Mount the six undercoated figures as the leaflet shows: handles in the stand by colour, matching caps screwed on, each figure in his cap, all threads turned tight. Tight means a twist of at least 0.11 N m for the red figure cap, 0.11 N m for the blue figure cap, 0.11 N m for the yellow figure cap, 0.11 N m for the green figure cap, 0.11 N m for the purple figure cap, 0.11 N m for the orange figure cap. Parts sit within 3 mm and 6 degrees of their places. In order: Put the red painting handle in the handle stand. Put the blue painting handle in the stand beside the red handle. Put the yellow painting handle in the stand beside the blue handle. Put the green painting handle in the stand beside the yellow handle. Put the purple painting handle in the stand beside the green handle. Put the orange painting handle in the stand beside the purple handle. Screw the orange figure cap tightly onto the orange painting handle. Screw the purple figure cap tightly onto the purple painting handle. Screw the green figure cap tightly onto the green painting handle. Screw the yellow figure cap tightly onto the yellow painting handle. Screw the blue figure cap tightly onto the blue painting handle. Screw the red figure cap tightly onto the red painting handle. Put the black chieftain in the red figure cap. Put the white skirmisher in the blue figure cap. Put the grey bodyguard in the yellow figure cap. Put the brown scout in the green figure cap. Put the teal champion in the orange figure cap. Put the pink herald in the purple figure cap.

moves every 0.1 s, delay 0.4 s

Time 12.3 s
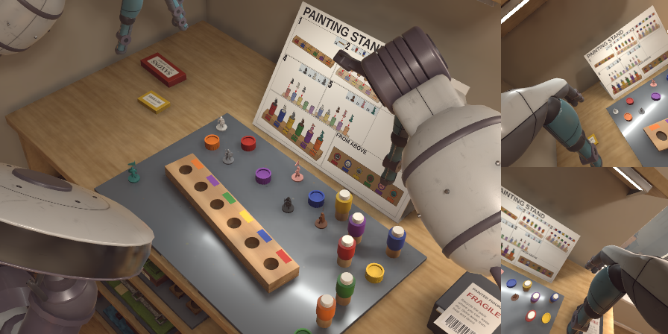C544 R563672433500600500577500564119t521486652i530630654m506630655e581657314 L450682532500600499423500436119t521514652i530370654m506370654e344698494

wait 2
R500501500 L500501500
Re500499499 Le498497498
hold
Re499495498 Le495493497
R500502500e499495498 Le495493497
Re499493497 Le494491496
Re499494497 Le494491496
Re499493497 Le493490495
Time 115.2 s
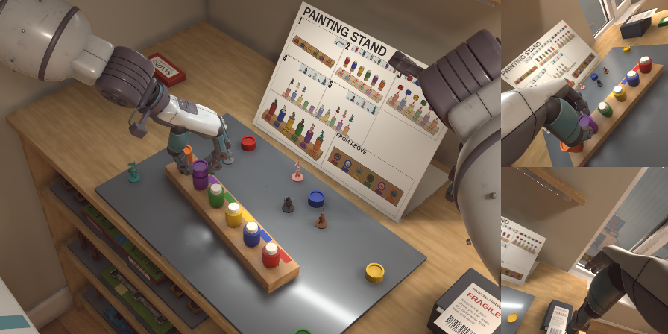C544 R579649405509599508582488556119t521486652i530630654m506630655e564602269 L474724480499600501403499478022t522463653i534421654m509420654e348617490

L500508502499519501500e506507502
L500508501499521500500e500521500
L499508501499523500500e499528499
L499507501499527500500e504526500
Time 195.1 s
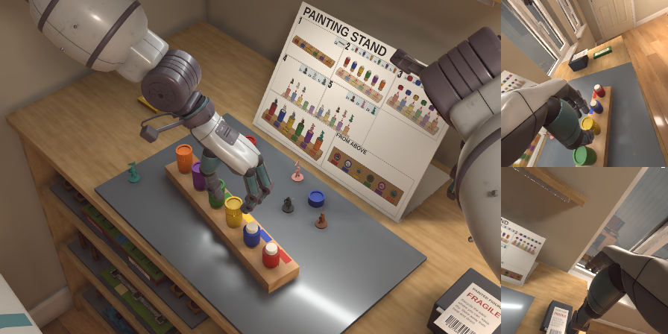C544 R579649405509599508582488556119t521486652i530630654m506630655e564602269 L490722456499600499405499531037t521471653i533413654m509413654e377602494

L501500500501459499500e502530498
L501500500501452499500
L501500499501446500500e535528499
L501500499502442501500
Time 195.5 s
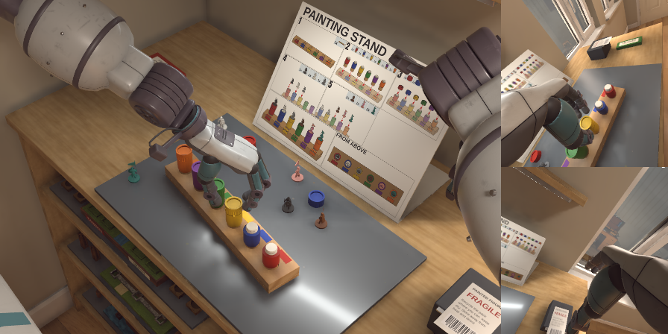C544 R579649405509599508582488556119t521486652i530630654m506630655e564602269 L490722456498600499400498495037t521471653i533413654m509413654e368617493

L501500499502440501500e559528494
L501502499502441502500e563522492
L501502499501443502500e561520489
L500504498501450503500
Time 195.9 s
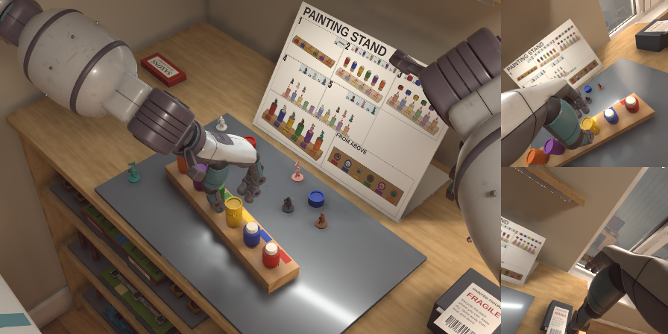C544 R579649405509599508582488556119t521486652i530630654m506630655e564602269 L491722456500600498423498436037t521471653i533413654m509413654e373629492

L500504498501457503500
L499504499501468503500e530514490
L499503499501478502500e524498495
L500501500501488502500
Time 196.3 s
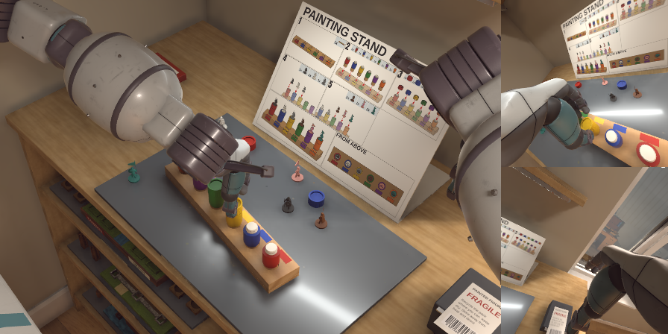C544 R579649405509599508582488556119t521486652i530630654m506630655e564602269 L491722456502600498495498400037t521471653i533413654m509413654e395638490

L500501499500495502500
hold
hold
hold
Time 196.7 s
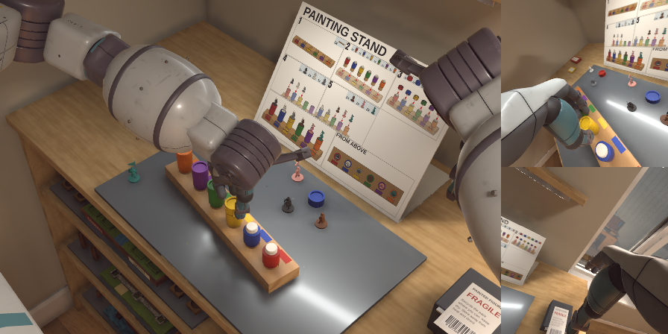C544 R579649405509599508582488556119t521486652i530630654m506630655e564602269 L491723456501600500542500409037t521471653i533413654m509413654e406644486

hold
Lt500497500i500502500m500501500
Lt500494500i500505500m500505500
Lt500491500i500508500m500508500
Lt500496500i500509500m500510500
